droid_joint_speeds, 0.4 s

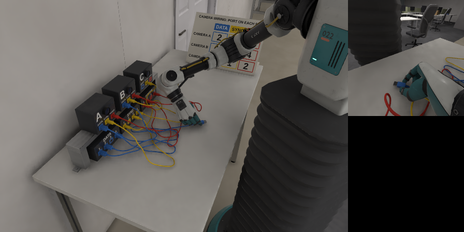R joints -10 48 91 93 -99 -63, 200 -362 14, -53 14 -83, 25 97 0, 2, tips 17 34 124, 18 58 126, 6 44 65, -10 41 57, -22 41 52. Torso joints 452. Base. Camera 699 352 722, -37 -70 -62, -89 46 1

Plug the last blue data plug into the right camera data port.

[0.00, 0.00, 0.00, 0.00, 0.00, 0.00, 0.89, -0.003, -0.043, 0.008, -0.007, 0.043, 0.007, 0.000, -0.001, 0.008, 0.000, -0.001, 0.006, -0.001, 0.000, 0.005, 0.000, 0.000, 0.000, 0.000]
